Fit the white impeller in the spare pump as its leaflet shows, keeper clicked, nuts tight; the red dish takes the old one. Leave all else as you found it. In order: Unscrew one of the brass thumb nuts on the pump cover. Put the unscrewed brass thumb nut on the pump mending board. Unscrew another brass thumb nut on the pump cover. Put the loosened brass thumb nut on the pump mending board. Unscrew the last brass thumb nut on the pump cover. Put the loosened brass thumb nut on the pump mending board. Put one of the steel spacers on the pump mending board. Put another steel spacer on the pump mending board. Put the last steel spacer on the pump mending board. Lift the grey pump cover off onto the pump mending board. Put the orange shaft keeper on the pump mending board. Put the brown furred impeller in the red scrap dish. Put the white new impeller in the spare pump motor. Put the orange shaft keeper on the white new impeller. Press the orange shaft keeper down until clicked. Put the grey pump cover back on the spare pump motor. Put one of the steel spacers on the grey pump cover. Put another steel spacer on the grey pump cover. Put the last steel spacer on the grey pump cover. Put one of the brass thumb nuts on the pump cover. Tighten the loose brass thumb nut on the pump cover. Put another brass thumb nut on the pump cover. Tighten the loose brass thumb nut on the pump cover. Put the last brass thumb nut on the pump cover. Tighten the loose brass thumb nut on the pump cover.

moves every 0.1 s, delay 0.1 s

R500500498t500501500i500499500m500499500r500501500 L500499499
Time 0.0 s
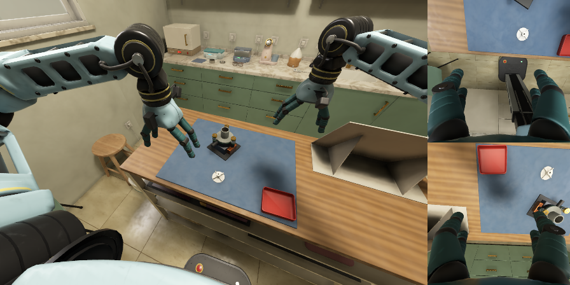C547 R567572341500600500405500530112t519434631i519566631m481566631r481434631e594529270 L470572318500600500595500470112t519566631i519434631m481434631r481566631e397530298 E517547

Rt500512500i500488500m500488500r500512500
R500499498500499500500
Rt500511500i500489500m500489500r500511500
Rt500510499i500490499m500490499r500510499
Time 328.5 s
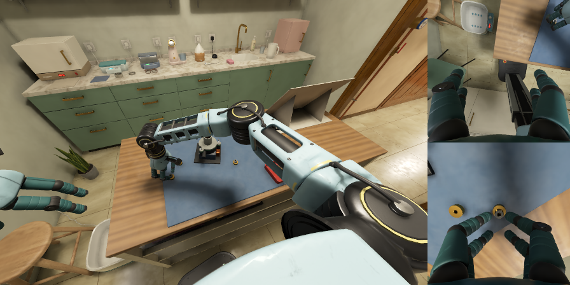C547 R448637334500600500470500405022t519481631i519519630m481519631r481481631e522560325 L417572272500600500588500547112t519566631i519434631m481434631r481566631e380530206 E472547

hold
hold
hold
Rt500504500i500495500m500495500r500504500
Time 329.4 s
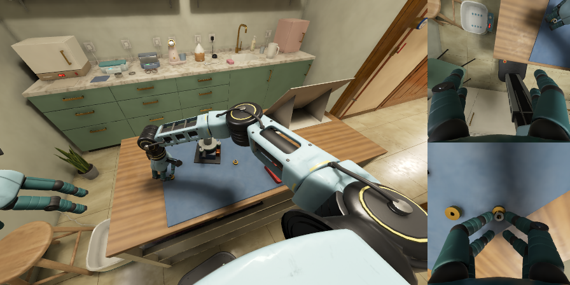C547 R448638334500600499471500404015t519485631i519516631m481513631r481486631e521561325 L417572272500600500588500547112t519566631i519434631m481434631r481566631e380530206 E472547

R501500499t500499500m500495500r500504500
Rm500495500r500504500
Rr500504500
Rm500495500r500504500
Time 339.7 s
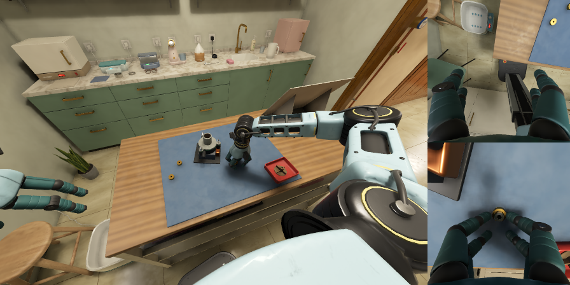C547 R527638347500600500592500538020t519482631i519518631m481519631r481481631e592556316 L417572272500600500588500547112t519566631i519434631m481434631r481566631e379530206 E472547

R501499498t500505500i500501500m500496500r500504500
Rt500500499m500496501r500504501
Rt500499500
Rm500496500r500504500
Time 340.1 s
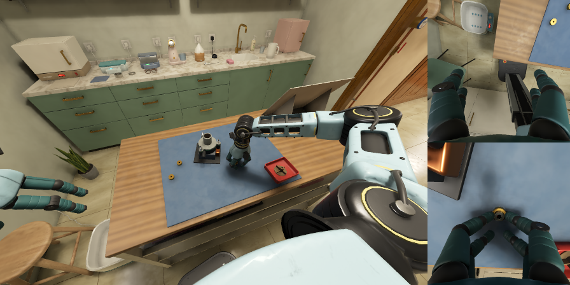C547 R527638347500600500592500539017t519485631i519518631m481514631r481486631e592556316 L417572272500600500588500547112t519566631i519434631m481434631r481566631e380530206 E472547

Rm500494500r500506500
Rm500494500r500506500
Rm500495500r500505500
Rm500495500r500505500
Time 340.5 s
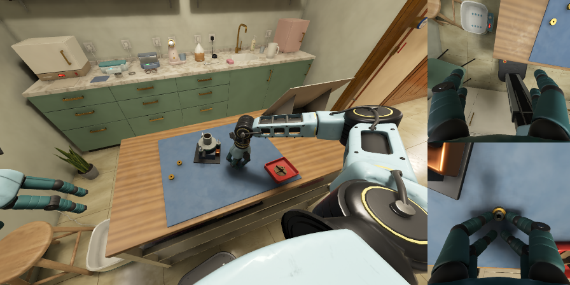C547 R527638347500600500592500539018t519484631i519518631m481509631r481491631e592556316 L416572272500600500588500547112t519566631i519434631m481434631r481566631e379530206 E472547

Rt500504499i500495499m500496498r500504498
Rt500506498i500491497m500493496r500507496
Rt500506498
Rt500506498i500492497m500493496r500507496
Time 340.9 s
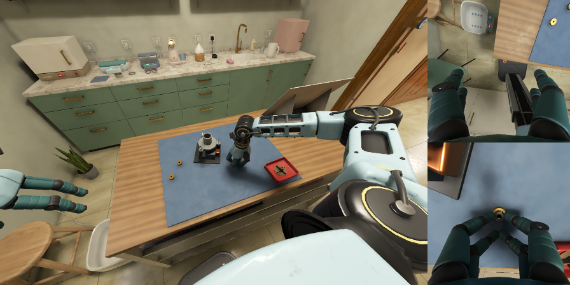C547 R527638347500600500592500539012t519487630i519515630m481506630r481494630e592556316 L417572272500600500588500547112t519566631i519434631m481434631r481566631e380530206 E472547

R500499500m500493497r500507497
R500495499i500494498
R499488500
R498476501500499500500t500504499
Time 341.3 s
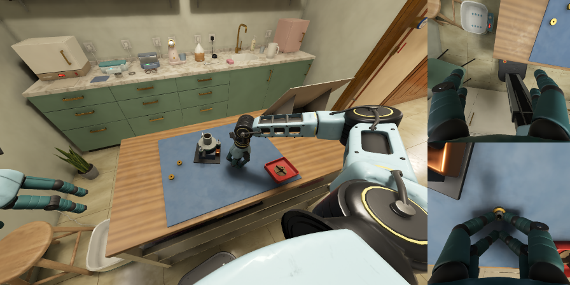C547 R527636347500600500592500539011t519488630i519515630m481506630r481494630e592556315 L416572272500600500588500547112t519566631i519434631m481434631r481566631e379530206 E472547

R496465503500496500500e500489501
R491456508500487500500
R485452514500478500500
R480453520500468499500
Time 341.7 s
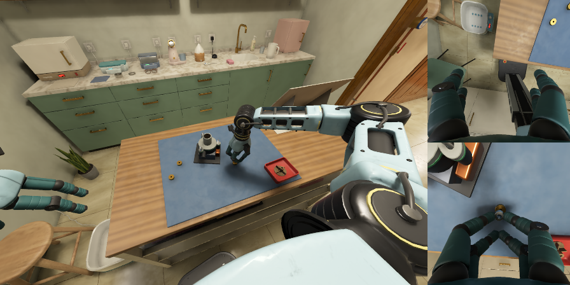C547 R524624350500600500587500549011t519487631i519515630m481506630r481494630e591553316 L416572272500600500588500547112t519566631i519434631m481434631r481566631e379530206 E472547

R477456524500462499500
R475463526500459500500
R474469526500459500500
R475477524501464500500
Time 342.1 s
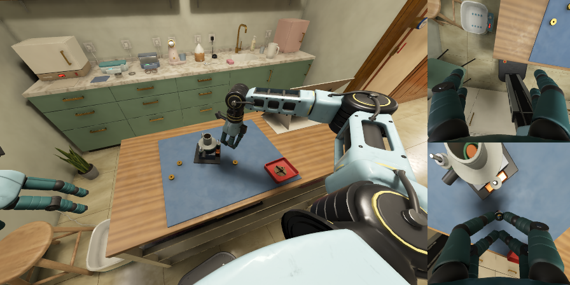C547 R517611359500600500557500582011t519487631i519515630m481506630r481494630e583549322 L417572272500600500588500547112t519566631i519434631m481434631r481566631e380530206 E472547

R477484520501471500500e473492513
R483493515501480500500e479493509
R489499510
R495503505501495501500
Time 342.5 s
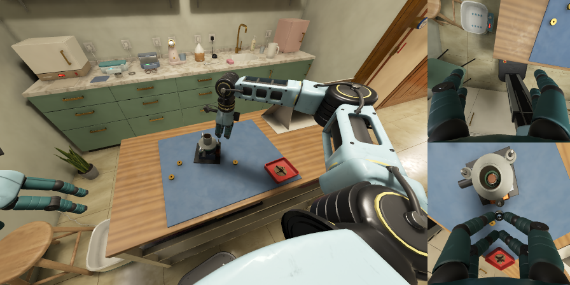C547 R510607365500600500532500595011t519487631i519515630m481506630r481494630e576547325 L417572272500600500588500547112t519566631i519434631m481434631r481566631e380530206 E472547

hold
R500503500
hold
R501501499
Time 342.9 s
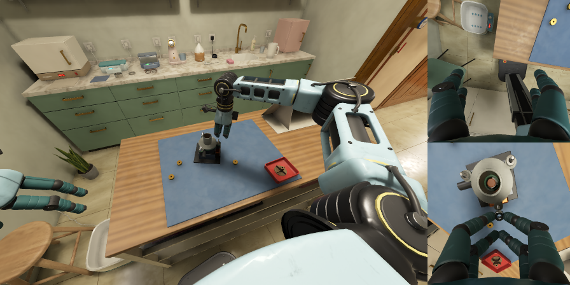C547 R509608365499600500531500595011t519487631i519515630m481506630r481494630e575547325 L417572272500600500588500547112t519566631i519434631m481434631r481566631e380530206 E472547

hold
hold
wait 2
R500504498
R500510497
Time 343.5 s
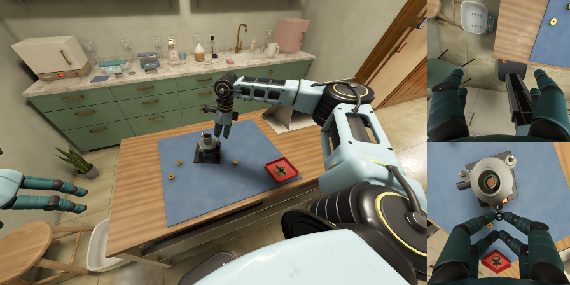C547 R510608365499600501531500595011t519487631i519515630m481506630r481494630e575547325 L417572272500600500588500547112t519566631i519434631m481434631r481566631e380530206 E472547

R500515497
R501516498
R501514498
R501510498
